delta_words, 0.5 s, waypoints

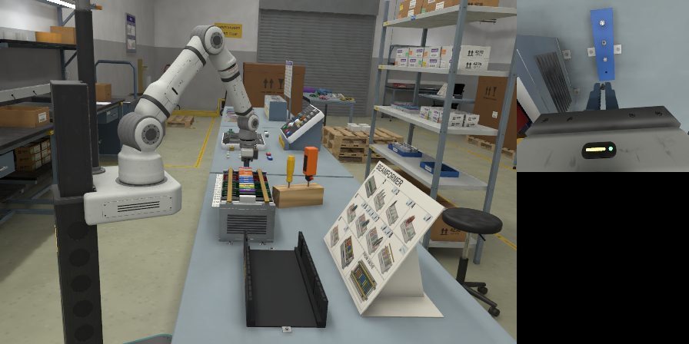R -29 473 1720, 0 100 0, -4 0 100, 8. Base. Camera 549, 1 26 97, 100 -5 0

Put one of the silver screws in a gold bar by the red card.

R right 42 up 82 near 68 tipaway 0 close 8 B500500500
